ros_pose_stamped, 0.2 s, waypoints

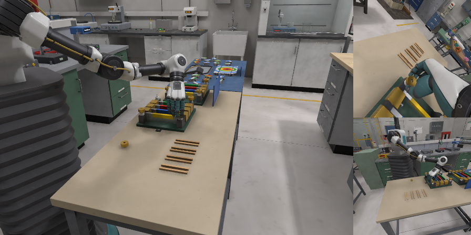R 516 -357 932, 0 0 -100, -71 -70 0, 24, tips 15 28 124, 21 67 126, 4 67 125, -12 62 122, -27 64 110. Base. Camera -176 -1062 1381, 62 66 -43, 72 -69 -1
pose: {position: {x: 0.5163, y: -0.3566, z: 0.9321}, orientation: {x: 0.922, y: -0.387, z: -0.002, w: 0.000}}
gripper: {position: 0.0243}
thumb: {thumb_x: 0.0152, thumb_y: 0.0275, thumb_z: 0.1243}
index: {index_x: 0.0214, index_y: 0.0671, index_z: 0.1255}
middle: {middle_x: 0.0038, middle_y: 0.0665, middle_z: 0.1251}
ring: {ring_x: -0.0123, ring_y: 0.0621, ring_z: 0.1217}
little: {little_x: -0.0271, little_y: 0.0641, little_z: 0.1095}
base: {forward: 0.0000, left: 0.0000, turn_left: 0.000}

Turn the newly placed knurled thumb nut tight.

pose: {position: {x: 0.5159, y: -0.3569, z: 0.9320}, orientation: {x: 0.927, y: -0.374, z: -0.002, w: 0.000}}
gripper: {position: 0.0230}
thumb: {thumb_x: 0.0152, thumb_y: 0.0270, thumb_z: 0.1243}
index: {index_x: 0.0214, index_y: 0.0677, index_z: 0.1255}
middle: {middle_x: 0.0038, middle_y: 0.0670, middle_z: 0.1251}
ring: {ring_x: -0.0123, ring_y: 0.0631, ring_z: 0.1217}
little: {little_x: -0.0275, little_y: 0.0650, little_z: 0.1095}
base: {forward: 0.0002, left: 0.0001, turn_left: 0.000}
